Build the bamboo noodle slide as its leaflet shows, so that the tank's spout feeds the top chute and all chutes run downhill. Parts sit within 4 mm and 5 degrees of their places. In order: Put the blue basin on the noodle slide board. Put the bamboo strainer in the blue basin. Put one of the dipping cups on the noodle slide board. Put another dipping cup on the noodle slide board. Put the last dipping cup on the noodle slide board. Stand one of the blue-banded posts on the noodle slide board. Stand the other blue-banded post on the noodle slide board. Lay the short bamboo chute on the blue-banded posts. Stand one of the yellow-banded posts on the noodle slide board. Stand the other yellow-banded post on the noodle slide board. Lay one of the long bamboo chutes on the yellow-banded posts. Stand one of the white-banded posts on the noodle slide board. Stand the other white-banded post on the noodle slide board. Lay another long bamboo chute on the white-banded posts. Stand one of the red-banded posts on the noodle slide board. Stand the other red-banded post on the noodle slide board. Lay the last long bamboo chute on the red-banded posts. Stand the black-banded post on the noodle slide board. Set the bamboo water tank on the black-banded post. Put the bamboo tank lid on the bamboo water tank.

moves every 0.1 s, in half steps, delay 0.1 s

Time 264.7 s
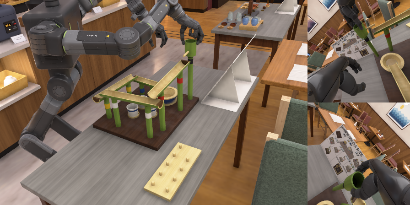C533 R538618557500600501600500494049t515512625i524575626m507576626r490543556l478542551e469593495 L497633595500600500403500526037t515479624i524427625m506427625r490460566l479461560e441560670

R497510496
R497510496
R497510496
R498508498
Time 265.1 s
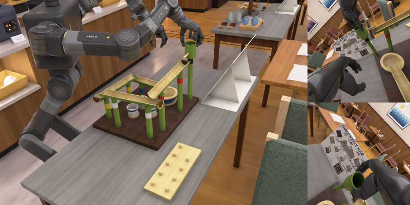C533 R538621556500600500600500494049t515512625i524575626m507576626r490543556l478542551e469594495 L497633595500600500403500526037t515479624i524427625m506427625r490460566l479461560e441560670

hold
hold
Rt502513499i499495499
hold
hold
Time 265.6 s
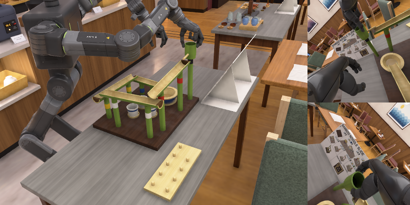C533 R538621557500600500600500494049t515512625i524575626m507576625r490543556l478542551e469595495 L497633595500600500403500526037t515479624i524427625m506427625r490460566l479461560e441560670

Rt501509499i499496499m500495498
Rt500503500i500499500m500499500
Rt499500500i500501500m500501500
Rt500499500i500502500m500502500
Rt500498500i500502500m500502500
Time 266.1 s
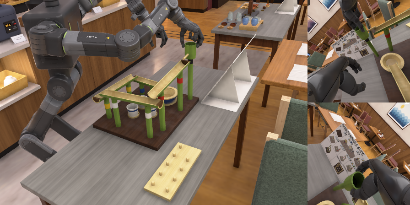C533 R538621557500600500600500494051t515510625i524576626m507577625r490543556l478542551e469595495 L497633595500600500403500526037t515479624i524427625m506427625r490460566l479461560e441560670

Rt500498500i500502500m500502500
Rt500498500i500502500 L498496498
Rt500501500i500505500m500503500r500499504l501498502
R497490496t500499500i500507500m500505500l500499503
R497466496t500496500i500509500m500508500r500498507l501498505
R498440488t500497500l500499504
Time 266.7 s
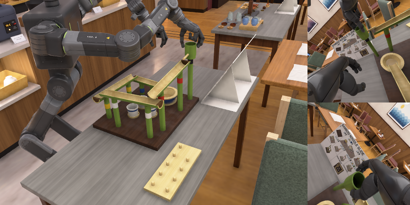C533 R538621556500600500600500494060t515508625i524583626m507583625r490542560l478541554e469594495 L497633595500600500403500526037t515479624i524427625m506427625r490460566l479461560e441560670

R497422458r500501503
R495432422t500504500i499497500m500496500r500500503l501499504
R492460384t500510500i499490500m500489500e489490411
R489500366500502500500t500512500i500489500m500488500r500499502e477512390
